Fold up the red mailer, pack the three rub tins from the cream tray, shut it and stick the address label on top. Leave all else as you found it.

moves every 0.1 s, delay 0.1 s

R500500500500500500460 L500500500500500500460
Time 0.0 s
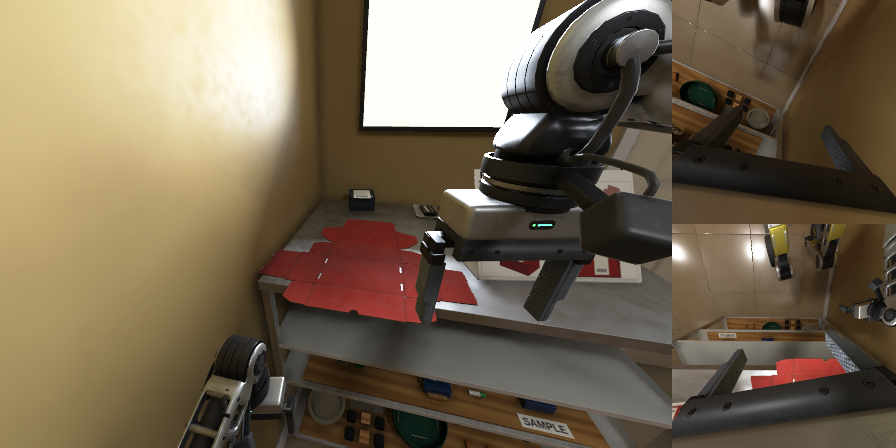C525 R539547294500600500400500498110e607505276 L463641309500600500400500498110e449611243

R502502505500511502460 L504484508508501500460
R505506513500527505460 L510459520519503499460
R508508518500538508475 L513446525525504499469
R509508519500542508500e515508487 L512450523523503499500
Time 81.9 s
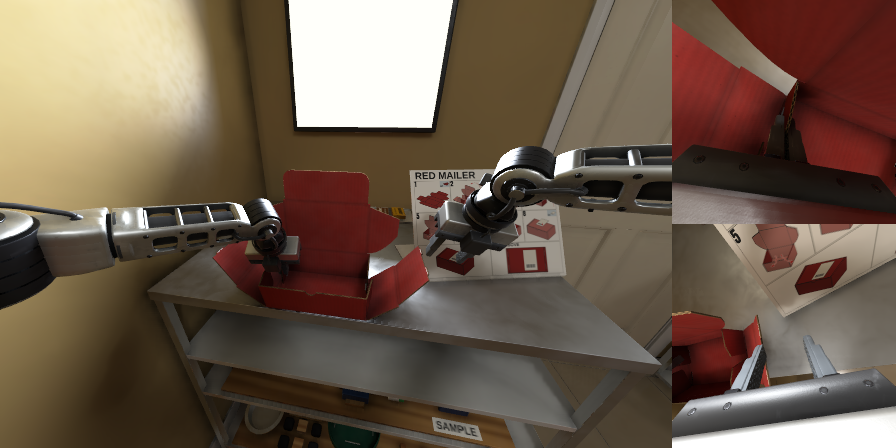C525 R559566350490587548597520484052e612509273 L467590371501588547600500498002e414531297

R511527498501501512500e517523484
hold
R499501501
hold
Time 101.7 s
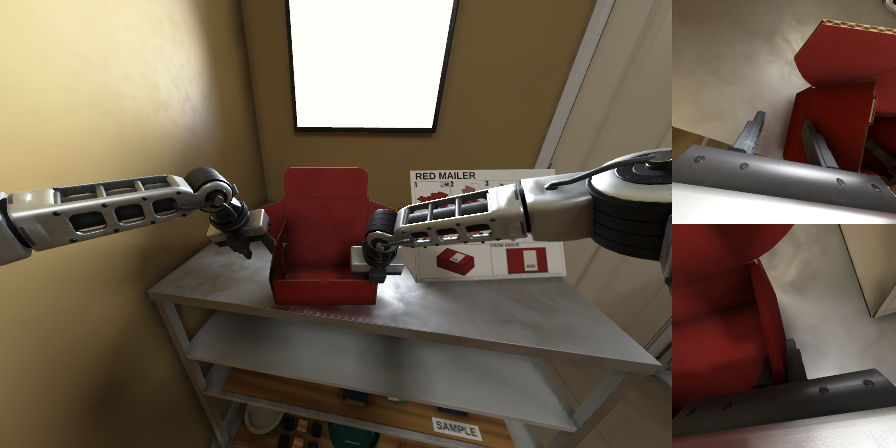C525 R523595365500590544600501498009e576518301 L457575368512588546599486501052e402526289

L522504500499501507500
L526508499499502506500
L522515499
L512522500
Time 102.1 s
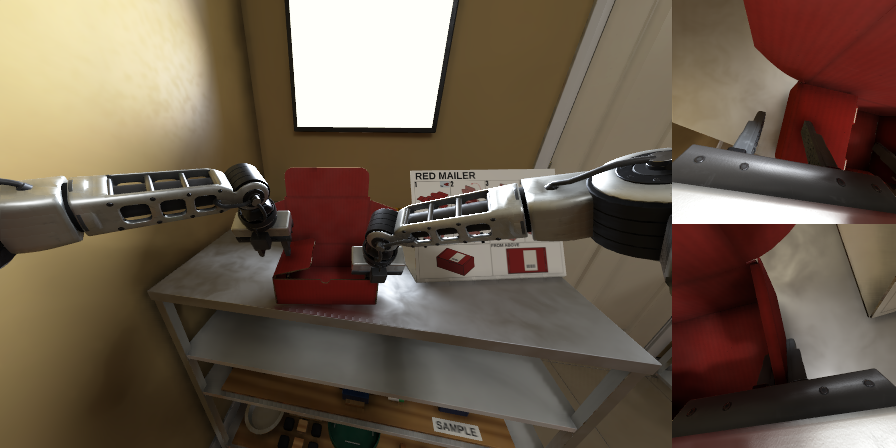C525 R523595365501590544600500498009e576518301 L465575368500589546600499501052e412523295

L504528500
L500530500500500500500
L495530500
L492527501e498507500
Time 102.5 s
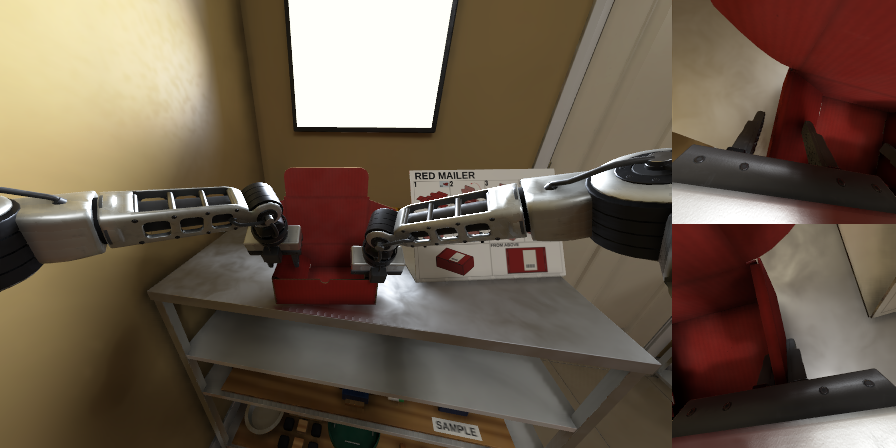C525 R523595365501590544600500498009e576518301 L469584368500589546600499500053e414527297

L493517501e497505499
L496506501e499502500
hold
hold
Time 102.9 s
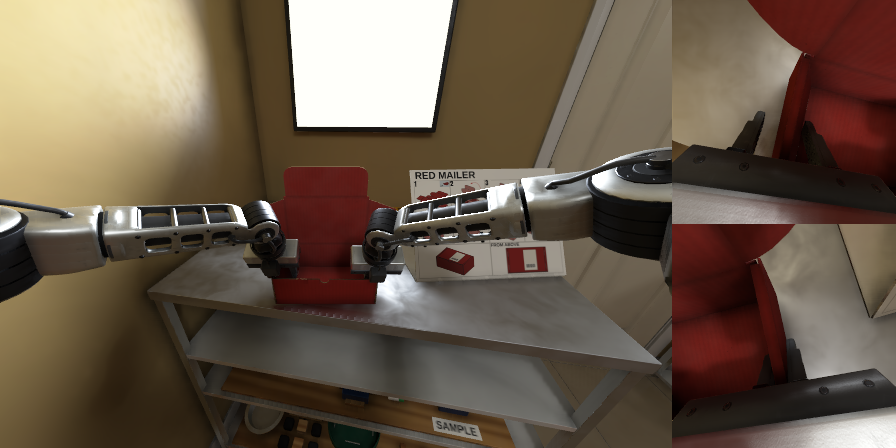C525 R523595365500590544600500498009e576518301 L467591368500589546600500500053e413529296

L500502503500501500460
L501502505500502500460
L501501505500501500460
L495502504500499501474
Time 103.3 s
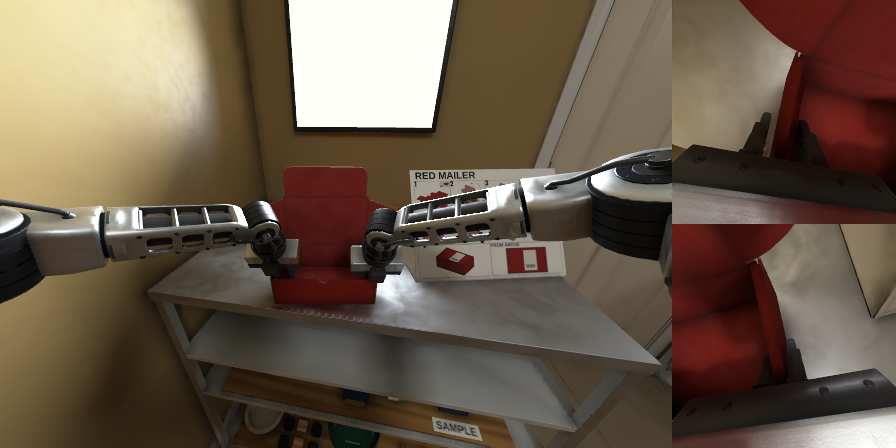C525 R522595365500590544600501498009e576518301 L468591368502589546600499498026e413529297

hold
L499505500
hold
L502505500
